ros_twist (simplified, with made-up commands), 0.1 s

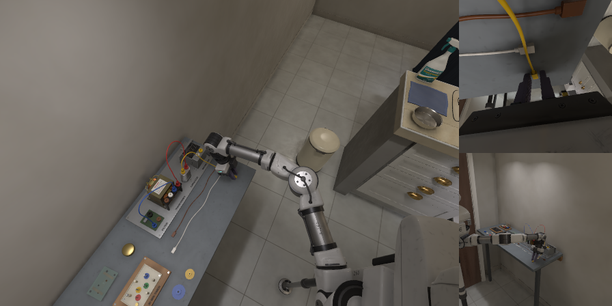R 675 -373 18, -46 -2 -89, 3 -100 1, 18. Base. Camera 575 115 960, 15 -53 -84, -92 -38 7

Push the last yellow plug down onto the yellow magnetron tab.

twist: {linear: {x: 0.001, y: 0.001, z: -0.011}, angular: {x: 0.00, y: 0.00, z: 0.00}}
gripper: {position: 0.018}
cmd_vel: {linear: {x: 0.000, y: 0.000}, angular: {z: 0.00}}
